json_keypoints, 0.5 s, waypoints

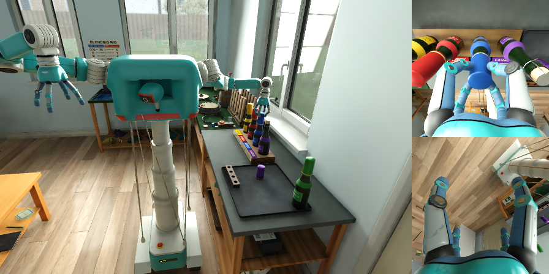R 366 -317 548, 0 0 -100, 0 100 0, 126, tips 0 -73 123, 72 0 123, 0 72 123, -72 0 123. L -144 663 276, -1 -1 -100, 70 71 -1, 37, tips 0 25 123, 25 0 123, 0 -26 123, -25 0 123. Base. Camera 1194 75 793, -89 14 -44, 15 99 2
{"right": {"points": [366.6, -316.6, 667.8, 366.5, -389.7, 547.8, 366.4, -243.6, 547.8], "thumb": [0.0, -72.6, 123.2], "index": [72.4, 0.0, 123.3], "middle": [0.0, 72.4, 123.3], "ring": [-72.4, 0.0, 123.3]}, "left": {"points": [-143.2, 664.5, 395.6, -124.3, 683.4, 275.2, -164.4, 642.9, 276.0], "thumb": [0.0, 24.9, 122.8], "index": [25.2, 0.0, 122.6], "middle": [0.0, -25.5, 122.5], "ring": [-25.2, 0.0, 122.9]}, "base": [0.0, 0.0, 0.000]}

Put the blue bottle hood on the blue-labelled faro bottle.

{"right": {"points": [366.6, -316.8, 668.0, 366.5, -389.8, 548.0, 366.5, -243.7, 548.0], "thumb": [0.0, -72.5, 123.2], "index": [72.3, 0.0, 123.3], "middle": [0.0, 72.3, 123.3], "ring": [-72.3, 0.0, 123.3]}, "left": {"points": [-143.0, 664.3, 390.4, -121.0, 686.5, 269.9, -167.3, 639.9, 270.9], "thumb": [0.0, 29.7, 123.2], "index": [30.1, 0.0, 123.0], "middle": [0.0, -30.5, 122.9], "ring": [-30.1, 0.0, 123.3]}}
